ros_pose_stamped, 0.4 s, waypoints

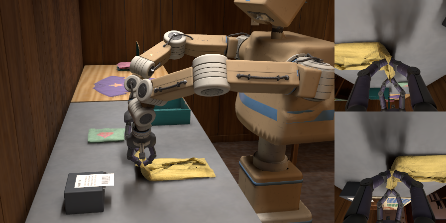R 492 -67 70, 0 42 -91, -100 0 0, 0, tips 0 -4 145, 0 13 146. L 489 57 70, 0 -42 -91, 100 1 -1, 0, tips 0 4 145, 0 -13 146. Base. Camera 556 1190 628, -13 -94 -32, -99 13 0
right_pose: {position: {x: 0.4921, y: -0.0670, z: 0.0700}, orientation: {x: -0.690, y: 0.691, z: 0.153, w: 0.152}}
right_gripper: {position: 0.0000}
right_thumb: {thumb_x: 0.0000, thumb_y: -0.0036, thumb_z: 0.1453}
right_index: {index_x: 0.0000, index_y: 0.0128, index_z: 0.1459}
left_pose: {position: {x: 0.4891, y: 0.0573, z: 0.0701}, orientation: {x: 0.688, y: 0.693, z: -0.153, w: 0.149}}
left_gripper: {position: 0.0000}
left_thumb: {thumb_x: 0.0000, thumb_y: 0.0035, thumb_z: 0.1455}
left_index: {index_x: 0.0000, index_y: -0.0127, index_z: 0.1463}
base: {forward: 0.0000, left: 0.0000, turn_left: 0.000}

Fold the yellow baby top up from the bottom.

right_pose: {position: {x: 0.4897, y: -0.0673, z: 0.0734}, orientation: {x: -0.689, y: 0.691, z: 0.157, w: 0.149}}
right_thumb: {thumb_x: 0.0000, thumb_y: 0.0229, thumb_z: 0.1276}
right_index: {index_x: 0.0000, index_y: -0.0271, index_z: 0.1200}
left_pose: {position: {x: 0.4859, y: 0.0577, z: 0.0741}, orientation: {x: 0.688, y: 0.694, z: -0.155, w: 0.149}}
left_thumb: {thumb_x: 0.0000, thumb_y: -0.0225, thumb_z: 0.1275}
left_index: {index_x: 0.0000, index_y: 0.0279, index_z: 0.1197}
base: {forward: 0.0001, left: -0.0001, turn_left: 0.000}
